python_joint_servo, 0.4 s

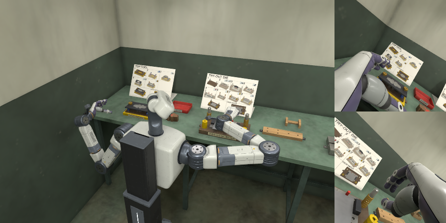R joints 99 66 -93 132 14 -71 82, 584 -250 216, 71 -10 -70, 71 0 71, 20, tips 16 29 124, 24 64 125, 7 64 125, -10 41 66, -21 39 59. L joints -5 29 95 131 90 -88 49, 268 519 254, 84 -49 -23, -54 -79 -28, 96, tips 15 12 123, 21 -106 124, 4 -106 125, -13 -107 122, -28 -104 102. Torso joints 598. Base. Camera -854 -591 1075, 75 43 -50, 49 -87 -3
right.servo_j([1.728, 1.158, -1.631, 2.309, 0.252, -1.242, 1.432])
right.gripper.move(0.020)
right.move_thumb(0.016, 0.029, 0.124)
right.move_index(0.024, 0.064, 0.125)
right.move_middle(0.007, 0.064, 0.125)
right.move_ring(-0.010, 0.041, 0.066)
right.move_little(-0.021, 0.039, 0.059)
left.servo_j([-0.091, 0.511, 1.654, 2.279, 1.571, -1.537, 0.852])
left.gripper.move(0.096)
left.move_thumb(0.015, 0.012, 0.123)
left.move_index(0.021, -0.106, 0.124)
left.move_middle(0.004, -0.106, 0.125)
left.move_ring(-0.013, -0.107, 0.122)
left.move_little(-0.028, -0.104, 0.102)
torso.move(0.598)
base.move(0.000, 0.000, 0.000)

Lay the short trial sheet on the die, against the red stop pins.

finish()
